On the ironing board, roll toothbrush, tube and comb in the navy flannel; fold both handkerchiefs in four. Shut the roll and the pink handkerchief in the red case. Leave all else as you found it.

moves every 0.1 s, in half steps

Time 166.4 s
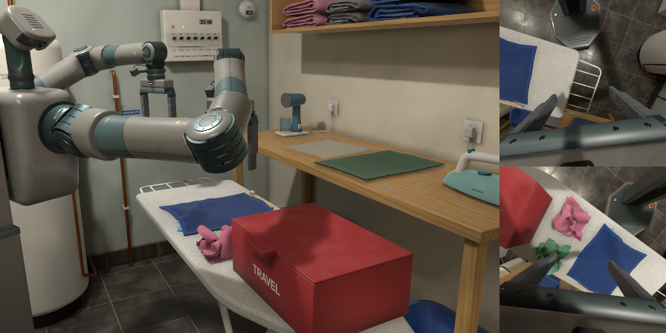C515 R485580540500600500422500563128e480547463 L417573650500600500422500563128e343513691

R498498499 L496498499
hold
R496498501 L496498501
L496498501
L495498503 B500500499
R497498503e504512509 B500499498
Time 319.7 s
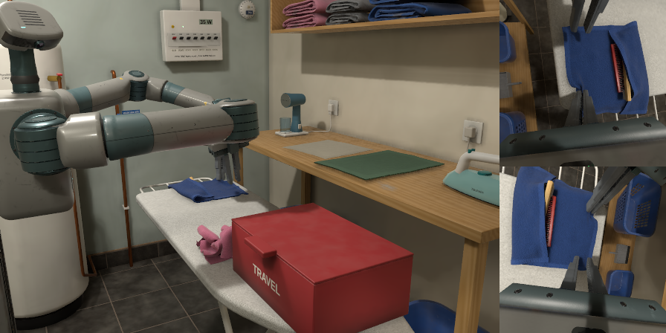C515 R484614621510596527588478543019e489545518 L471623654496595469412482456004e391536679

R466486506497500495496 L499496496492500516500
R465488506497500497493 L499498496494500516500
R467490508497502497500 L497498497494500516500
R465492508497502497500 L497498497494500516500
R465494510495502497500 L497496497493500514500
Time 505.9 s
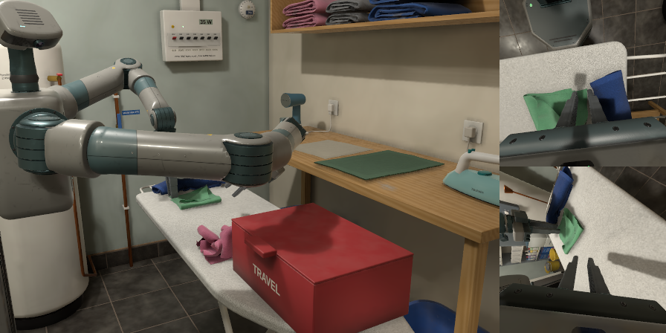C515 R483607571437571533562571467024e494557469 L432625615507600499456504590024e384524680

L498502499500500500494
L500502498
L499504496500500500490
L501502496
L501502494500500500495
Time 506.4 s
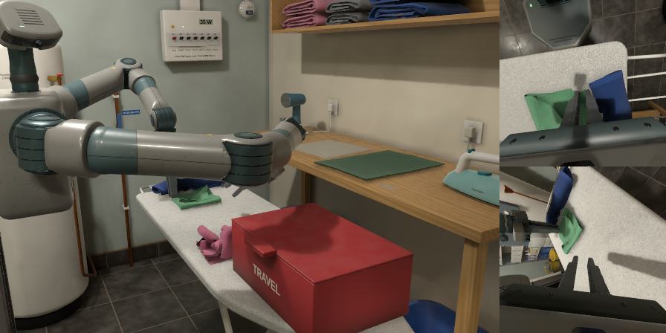C515 R483607571437571533562571467024e494557469 L432625615507600499456504590009e385524680

L502502493
L501502494500500500497
L501502494
L501502494500500500495
L502502491
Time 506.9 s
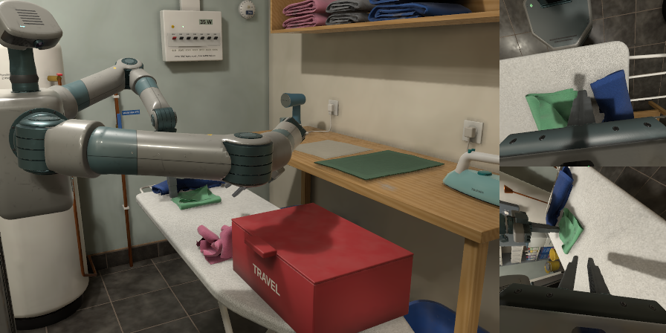C515 R483607571437571533562571467024e494557469 L433626614506600499456504590000e386524680

hold
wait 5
L500500498
hold
L499496496502500500500
L500494498502500500510
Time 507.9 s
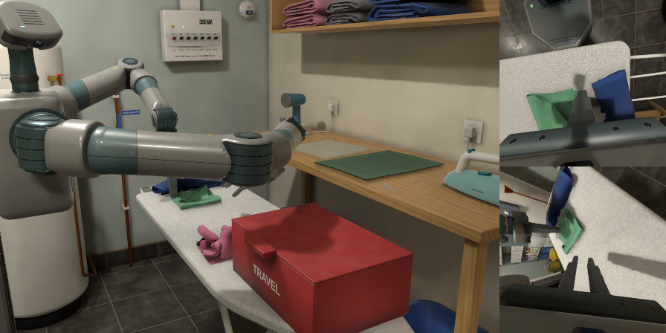C515 R483607571437571533562571467024e494557469 L433625613506600499456504590000e387524679

L500490498502500500507
L498486500502500501503
L496484501503500503500
L496484501505500503517
L499488502505498505500
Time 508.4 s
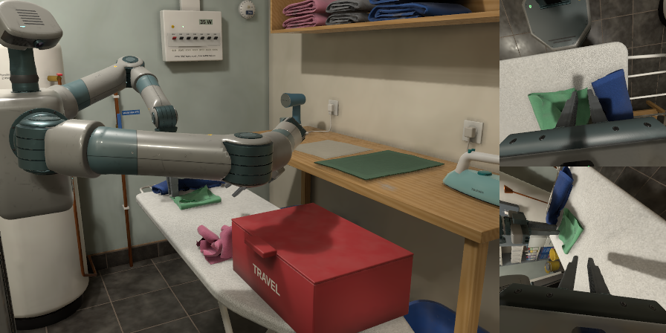C515 R483607571437571533562571467024e494557469 L433624613505600500456502590024e388522678

L499494504505498505500
L499502502
L499508502
L498510500
L498510500
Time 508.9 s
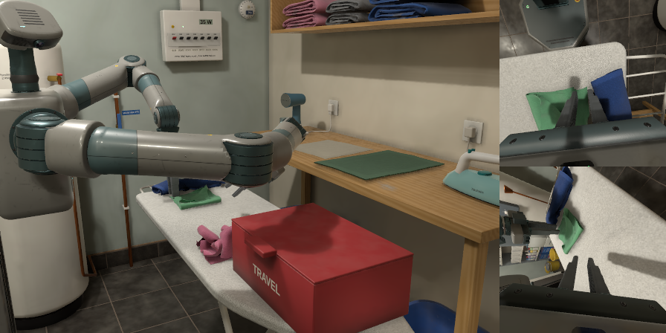C515 R483607571437570533562571467024e494557469 L433624614503600503455498589025e389522677

L498508499
L498506499
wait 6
L498500500
hold
hold
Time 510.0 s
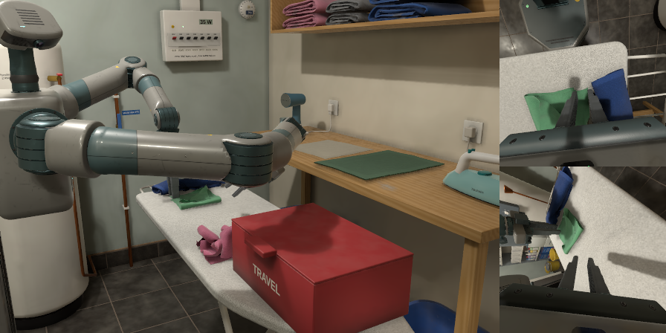C515 R483607571437570533562571467024e494557469 L433625614503600503455498589025e390523677

L498502500
hold
hold
L498504500
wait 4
L496502501500500500500
L496502501498502499500
L498504500496502499500
L498504500495502497500
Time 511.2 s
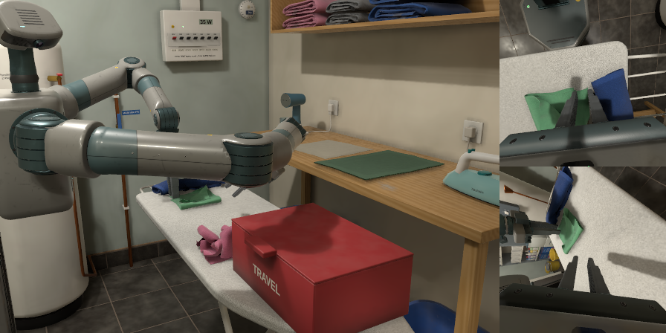C515 R483607571437570533562571467024e494557469 L433625614503600501456500590025e388523678

L498502499496500499494
L498502499498500499500
L498504499
hold
L498504500500500500495
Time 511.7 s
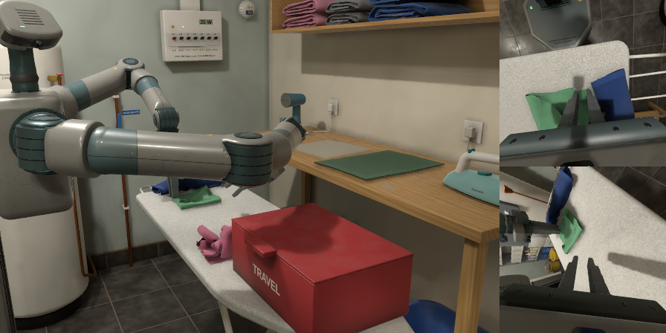C515 R483607571437570533562571467024e494557469 L433625613504600499456503590019e387524679

hold
hold
hold
L498502500502500500495
L498504499
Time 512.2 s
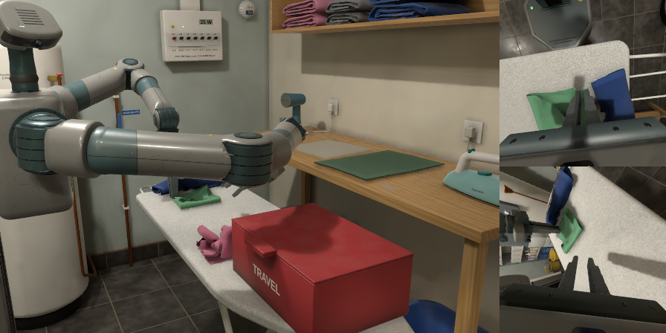C515 R483607571437570533562571467024e494557469 L433625613504600499456503590009e387524679

hold
hold
L498504499500500500497
hold
L498502499500500500504
hold
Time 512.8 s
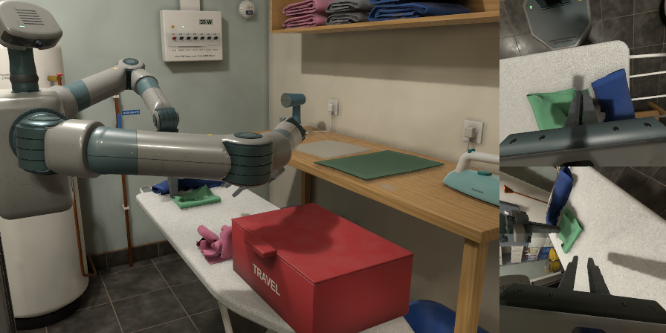C515 R483607571437571533562571467024e494557469 L433625613504600499456503590004e387524679

L498504499500500500495
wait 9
L498498499
hold
L498496499
L500492498
L500486498
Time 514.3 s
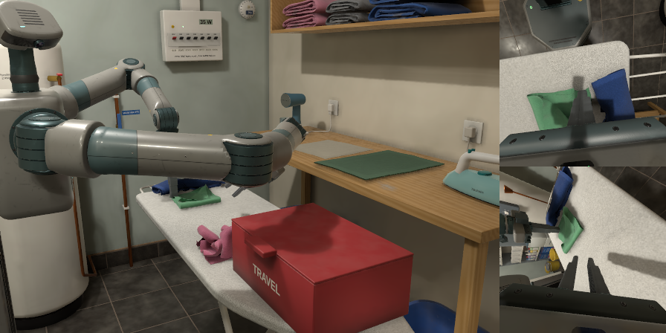C515 R483607571437570533562571467024e494557469 L433625613504600499456502590000e387524679

L500482498498500500516
L501482498
L504482499496500499517
L506484499
L510486498496500499518
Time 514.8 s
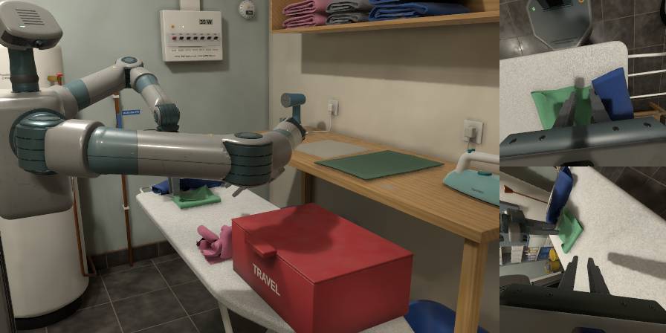C515 R483607571437570533562571467024e494557469 L434622613504600498456504590031e386523679

L512488497496500499500
L514490497494500499500
L514494497
L514498497494500499500
L512504497495500497500
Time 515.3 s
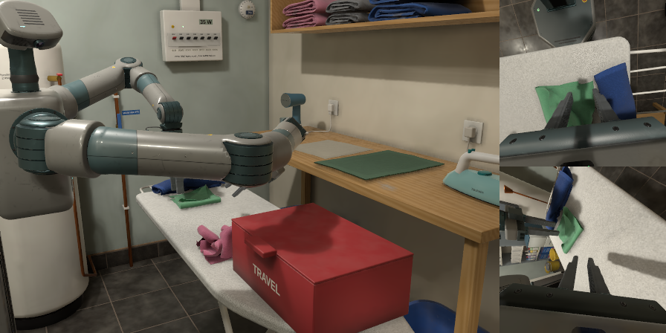C515 R483607571437571533562571467024e494557469 L437621613505600494456507590049e385523680

L510508498495500497503
L506512499
L502512500498500499500
L500512500
L498512499
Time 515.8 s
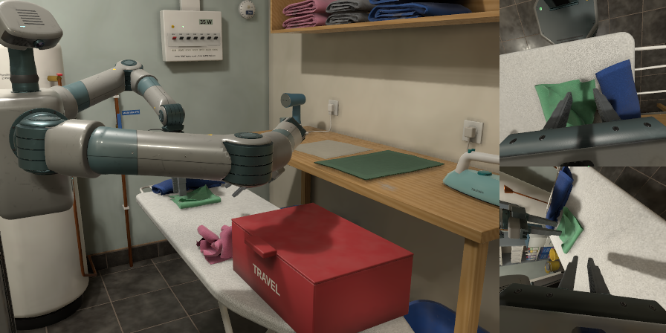C515 R483607571437571533562571467024e494557469 L438623612506599492456510589052e385526680

L498510499
L498508499
hold
hold
hold
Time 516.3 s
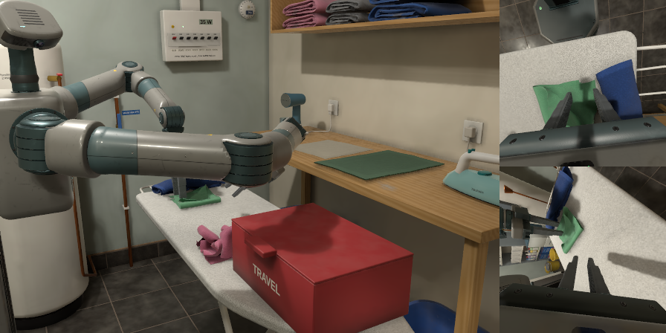C515 R483607571437570533562571467024e494557469 L438624612506599492456510589052e386527681

hold
L498500499
L498502499
L498504499
L500506500
L500506498500500500497
L498506499500500500490
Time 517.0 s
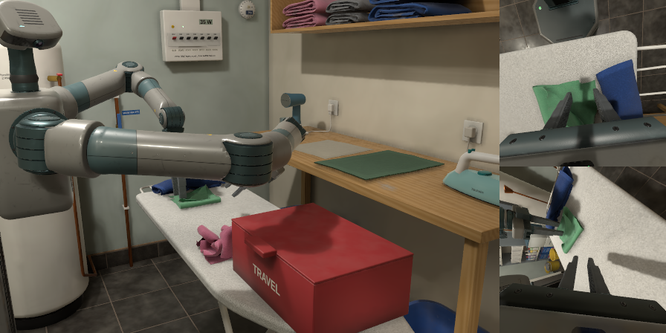C515 R483607571438571533562571467024e494557469 L438625612506600492456510589043e386527680

L498504500500500500497
L500504500498500499509
L498504500
hold
hold
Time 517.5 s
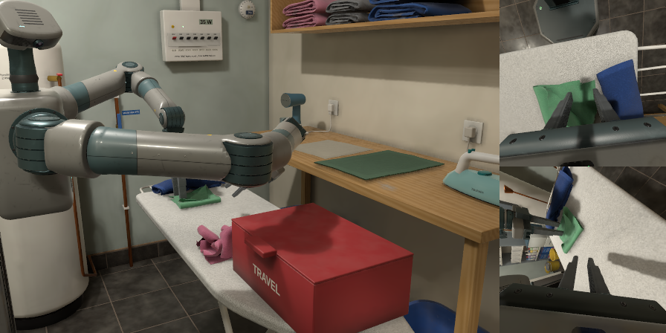C515 R483607571437570533562571467024e494557469 L439625612506599492456510589051e386527680

L498504500500500500500
hold
hold
hold
L498504500500500498493
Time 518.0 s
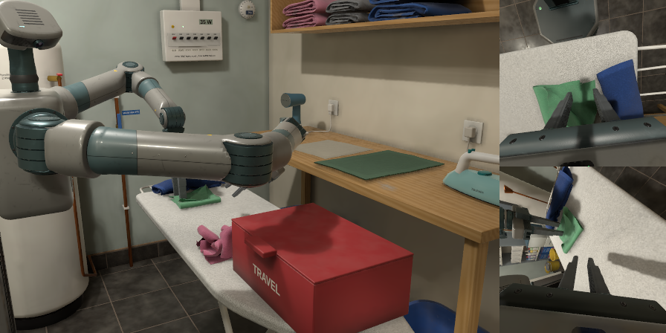C515 R483607571437570533562571467024e494557469 L439625612505600492456510589051e386527680

hold
hold
hold
L498502499498500500494
hold
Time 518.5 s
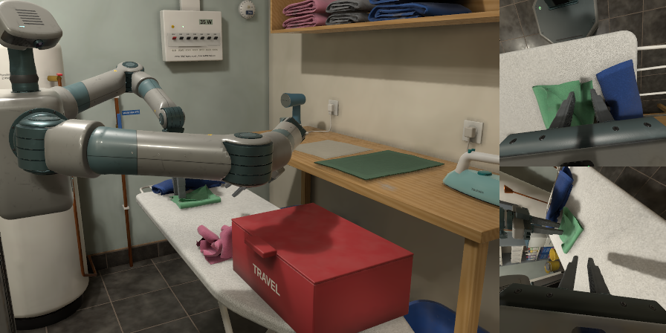C515 R483607571437571533562571467024e494557469 L438625612506600492456510589038e386527680

hold
L500502498
L500502498500500498493
hold
L500502498
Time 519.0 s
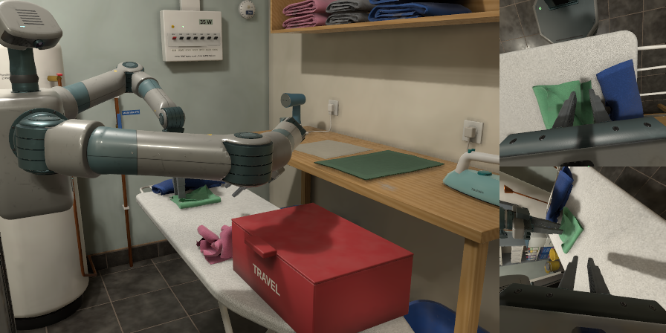C515 R483607571437571533562571467024e494557469 L438625612506600492456510589032e386527680

hold
L500502498500500500493
hold
L500502498
hold
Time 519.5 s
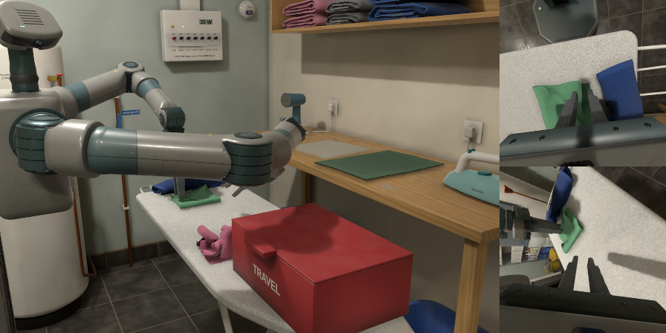C515 R483607571437571533562571467024e494557469 L438625612505600492456509590025e386527680

L500502498498500499493
hold
hold
hold
L499502496500500500494
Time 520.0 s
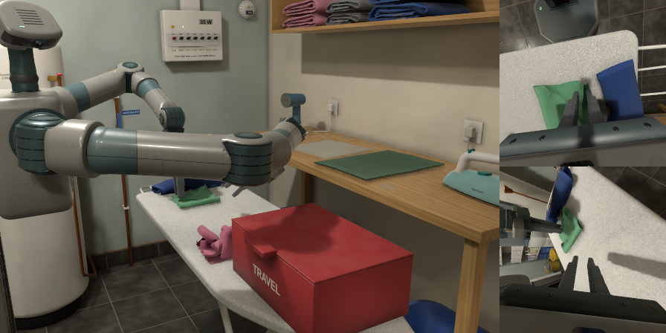C515 R483607571437571533562571467024e494557469 L439625612506599491456510589013e386528680

hold
hold
hold
L500502498500498498495
hold
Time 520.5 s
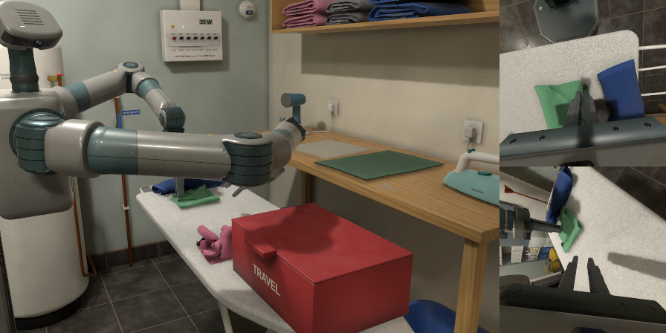C515 R483607571437570533562571467024e494557469 L439625612506599492456510589007e386528680

hold
L498502499500500500500
L498504499500500500495
hold
L498502499
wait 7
L500494498
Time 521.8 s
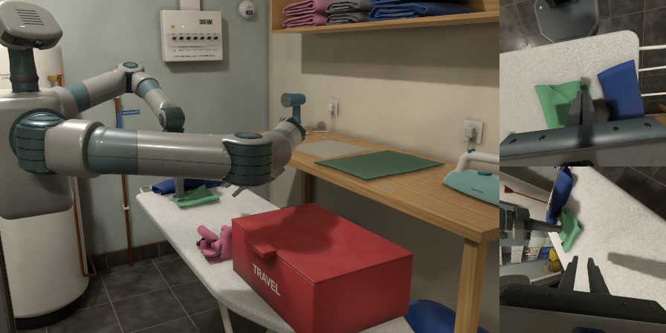C515 R483607571437571533562571467024e494557469 L439625612506599492456510589002e386528680

L499488496
L501476494502500501500
L502464491
L505452486505500503500
L508446482
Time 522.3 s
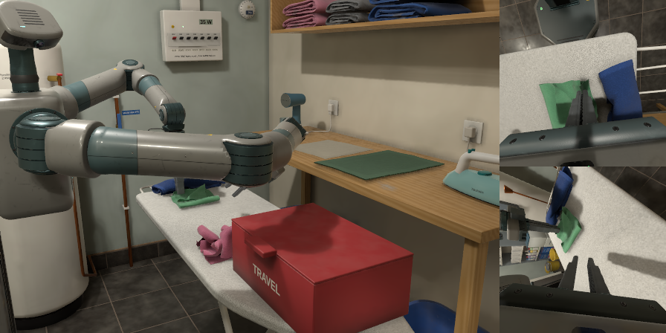C515 R483607571437571533562571467024e494557469 L439621611505600493456509589002e387525679

L510444475505500503500
L514444472
L515448468505500503500e532458463
L518452463
L518456457505500503500
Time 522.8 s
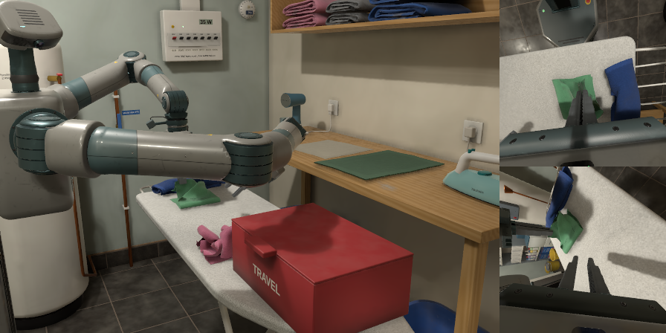C515 R483607571437571533562571467024e494557469 L442610605503600496456505589002e392517673

L522460454504500501500
L523466451504500501500
L525470449504500501500
L525476449504500501500
L526482446507500502500
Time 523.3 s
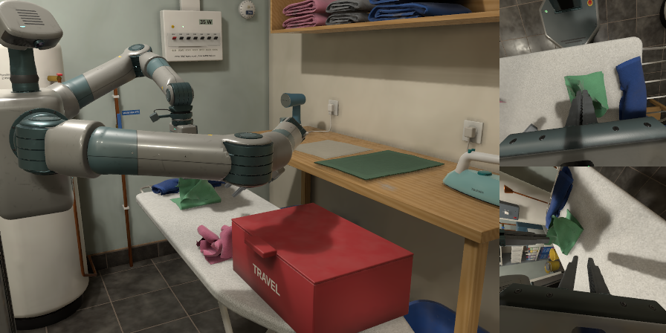C515 R483607571437570533562571467024e494557469 L447604596502600499456502590002e401511664

L526492444e555488439
L525500442505500503500
L526506444505500503500
L524512445505500503500
L524516447506500501500
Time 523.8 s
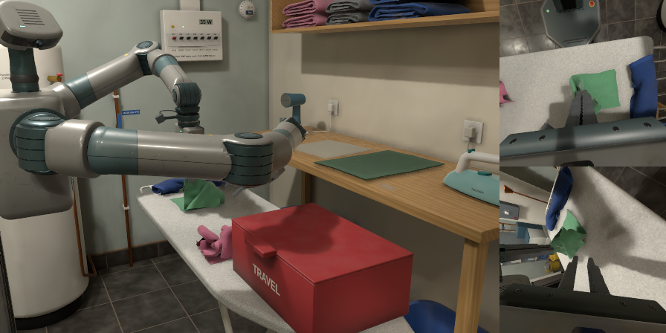C515 R483607571437570533562571467024e494557469 L452604586500600502456498590002e411510652

L523520449506500501500
L520524454
L516526463504500501500
L512524472
L508518482
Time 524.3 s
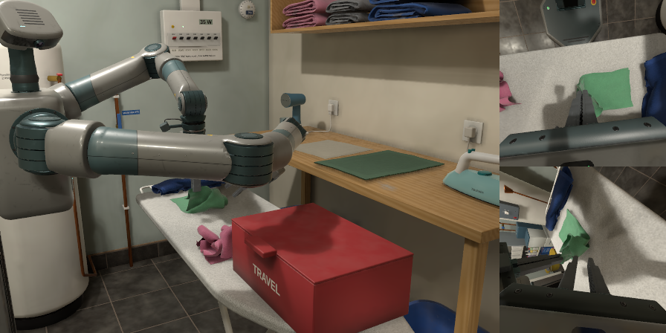C515 R483607571437570533562571467024e494557469 L457609576499600506456494589002e420512642

L503510489
L499506494500500500500
L498502499
hold
hold
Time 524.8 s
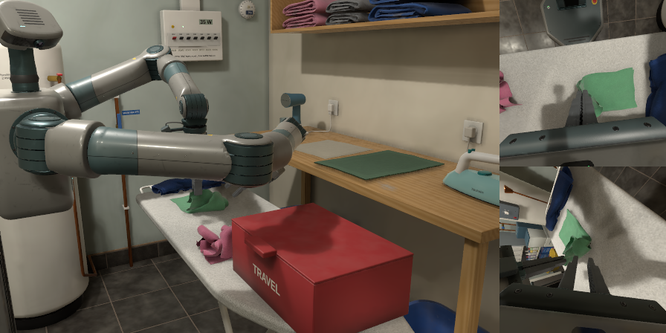C515 R483607571437570533562571467024e494557469 L458610574499600507456493589002e421513640

hold
hold
hold
L497496503
Le500496498
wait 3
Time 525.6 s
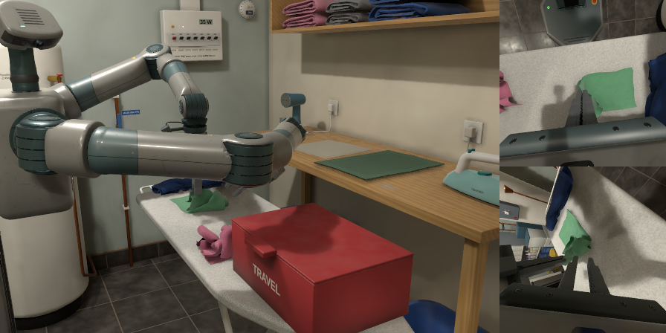C515 R483607571437570533562571467024e494557469 L457610575499600507456493589002e421512640

hold
L495494505
L492488510
L488482517498500499500
L483476525
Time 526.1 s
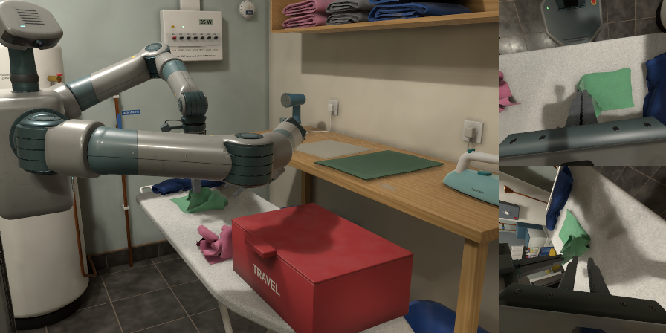C515 R483607571437570534562571467024e494557469 L457608576499600506456494589002e420512642

L477476534495500497500
L473478541493500496500
L470484548488500495500
L471490550488500495500
L469494553486500495500
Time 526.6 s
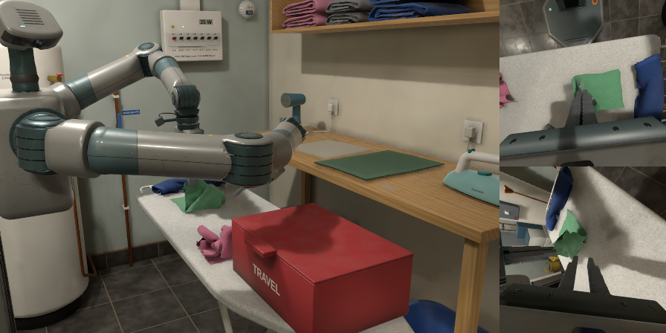C515 R483607571437570534562571467024e494557469 L452605585502600500456501590002e411511653

L469498553486500495500e438518575
L469506551486500493500e435522573
L472514548486500493500e438528568
L472524546488500493500e442536565
L473532543486500493500e443542563
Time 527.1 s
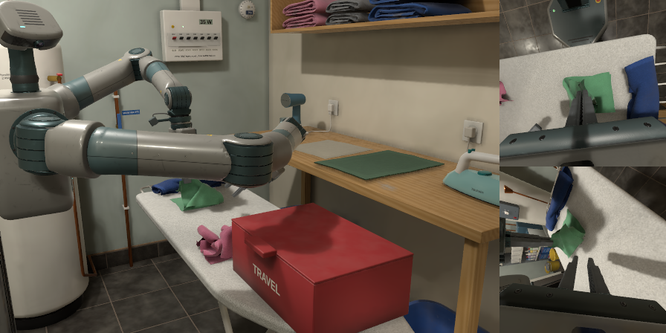C515 R483607571437570534562571467024e494557469 L447608594507599491456511589002e399515667

L477536541488500493500
L476540537488500493500
L479544534488500495500
L480548529488500495500
L483548525491500496500
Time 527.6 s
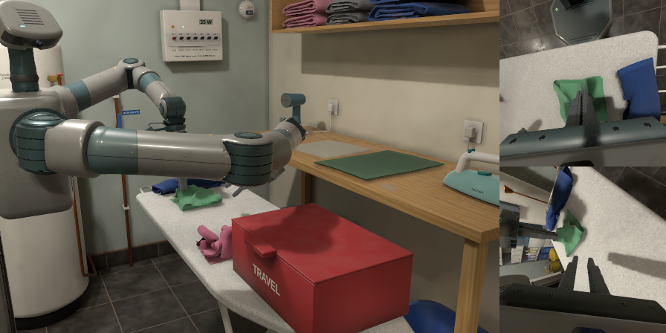C515 R483607571437570533562571467024e494557469 L443615601510598483457520588002e388524678

L486544520493500496500
L491534513
L494524510
L497514505498500499500
hold
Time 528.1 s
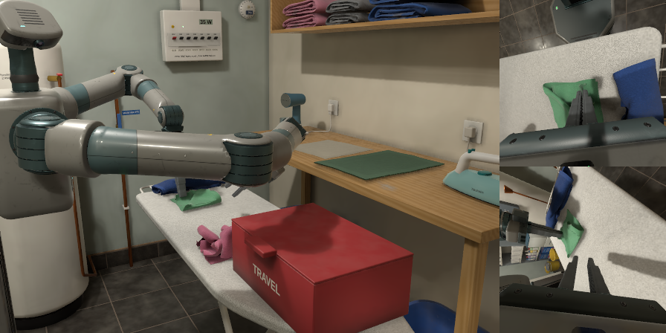C515 R483607571437571533562571467024e494557469 L442622604512597480457524587002e385530682

L498502500
hold
hold
R499496502498502499500 L498496499502500500500
R501492504495504497503 L499490496
R504488507491508498500 L500482492506500501500
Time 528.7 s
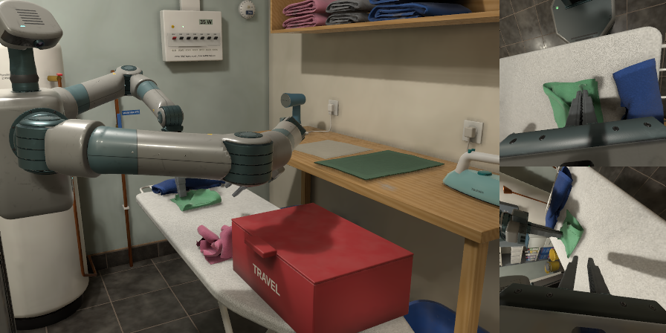C515 R483607571438571533562570466027e494557469 L442622604512597479457524587002e384530682

R504486509487510497500 L502474489506500501500
R507484511483512496500 L505466486508500500500
R507482513478510495503 L506462484508502500500e525462475
R508480515474508496500 L508462482510500500500
R506482515472506496500 L508462482510500500500
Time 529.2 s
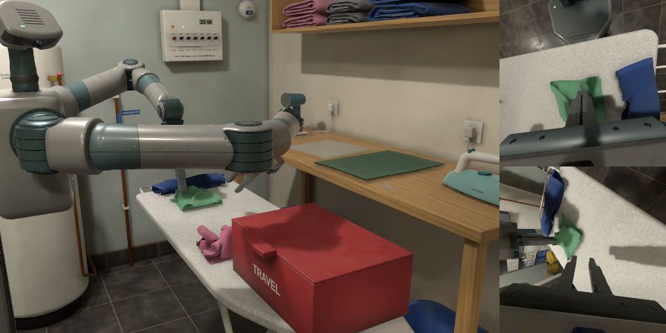C515 R485604574442576528561564454030e495551474 L443616602512598485457519588002e388524678

R504484516470506497500 L509466479510500500500
R504486516470504497503 L511466477510500500500
R503486514470506497500 L510470475510500500500
R503488514472506494500 L512470472510500500500
R503486514473508492500 L513470470510500500500
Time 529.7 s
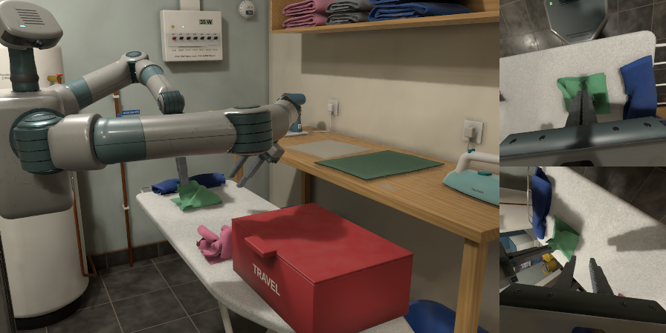C515 R486601577444581515560552440033e495545486 L445610597512599492457513589002e395517672

R501488514473508490503 L514470466511500502500
R501490512473510490500 L518474463511498502500
R501492512473510490500 L519478460511498502500
R498494511475512490500 L520486456513498501500e553474438
R496494509476512487503 L521494452513500501500e555478431
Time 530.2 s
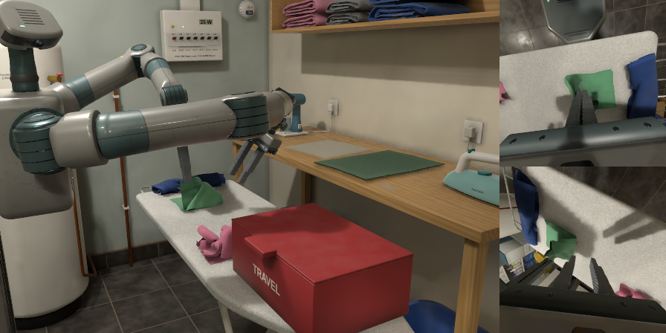C515 R487600579450586503558536427036e494538497 L449605590511599499456506590002e403511662

R492496508478512487500 L525500449513500501500e559484428
R490496509480512486500 L526504446511500502500e558492426
R490498509480514486500 L526506446511498502500
R490500509480514486500 L524510447511498502500
R488500509480516486500 L523516449509498502500
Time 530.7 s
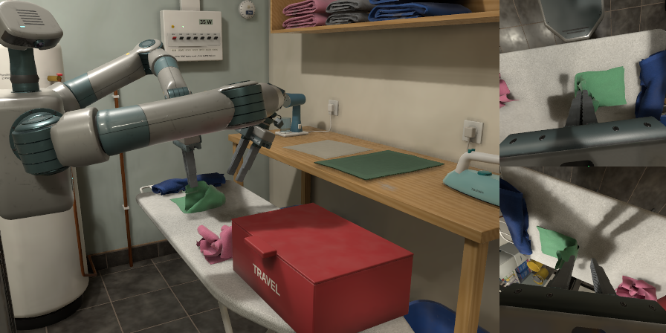C515 R486600581457590494554520418039e492533503 L454606580510599507456498590002e415508647

R485502508483518488500 L521520452509498502500
R485504508485518487500 L519524458507500502500
R485504508487518489500 L518524463507500502500
R489504505489514490500 L511522471
R491502504492510494500 L507518480504500501500
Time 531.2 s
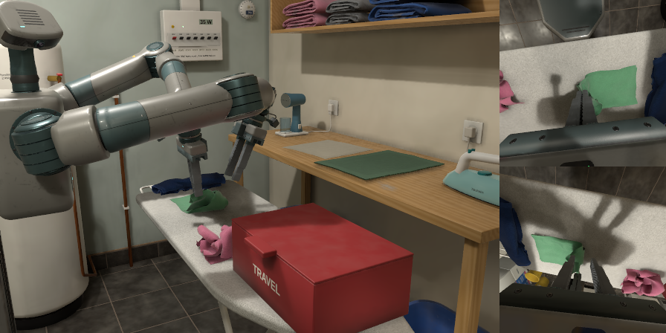C515 R483601583464592489545507411039e490530507 L458611572507599512455492589002e423511635

R492500502495506497500 L503510489
L501504496
hold
hold
hold
R499498496 L499500496
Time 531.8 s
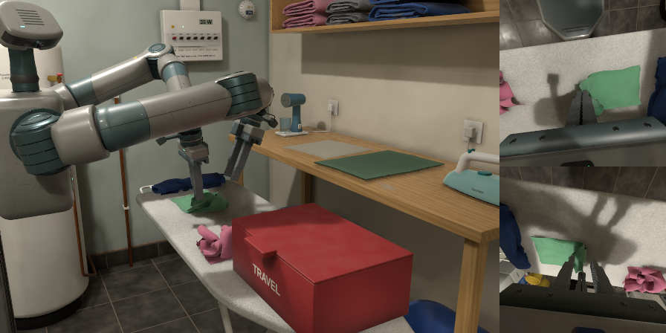C515 R483601583464593488542505410039e490529508 L459612570507599513455491589002e424512633

R502500491 L501502494500500502500
R505500485501500498500 L502504489
R507500478 L503508487
R509500471501500498500 L506512482502498500500
R512502466501500498500 L507514478502498500500
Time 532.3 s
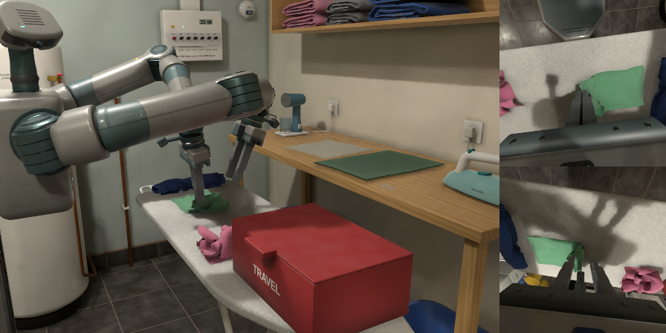C515 R484601579465593489543505410039e490529505 L460614568507599514455490589002e426513631

R514504464501500496500 L508518475
R513506462e506498464 L508520473
R513508462503500495500e506496464 L508524475502500501500
R512508464503500495500 L507524476e519518469
R510510467503500495500 L505524478502500501500e518518471
